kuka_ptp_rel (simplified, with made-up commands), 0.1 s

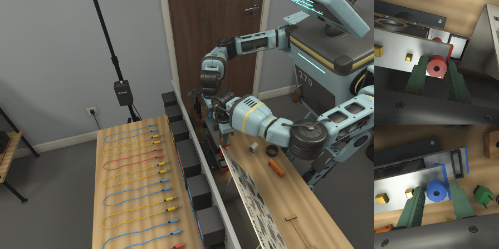R joints 101 25 -82 87 -100 93 61, 535 -113 181, 1 0 -100, 0 -100 0, 37. L joints 105 17 -87 82 83 -90 64, 536 58 184, 1 0 -100, 0 100 0, 27. Torso joints 451. Base. Camera 790 719 937, -12 -73 -68, -96 25 -9

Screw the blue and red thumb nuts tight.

R: PTP_REL {A1 0.00, A2 -0.04, A3 -0.01, A4 -0.06, A5 0.00, A6 0.00, A7 -0.02}
L: PTP_REL {A1 -0.22, A2 -0.01, A3 -0.08, A4 -0.08, A5 -0.17, A6 0.19, A7 -0.07}
L: GRIP(0.8)
